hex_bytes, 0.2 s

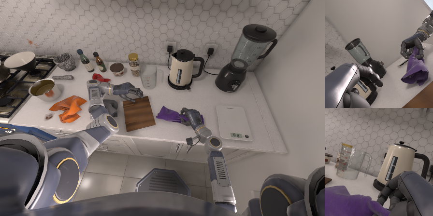R 109 615 346, -48 69 54, -1 -62 79, 6, tips 19 27 108, 20 52 110, 6 45 63, -10 42 56, -22 42 51. L -151 584 444, 67 75 1, -75 67 0, 60, tips 15 -9 124, 24 -84 125, 6 -84 125, -10 -40 66, -21 -39 59. Base. Head 6 57. Camera 1095, 0 84 54, 100 0 0

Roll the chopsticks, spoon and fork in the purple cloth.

80C76E8028BA784887FFF8008008008008008008008008008008008008008008008008008008008008005FD800800800800800800800800800800800800800800800800800800800800
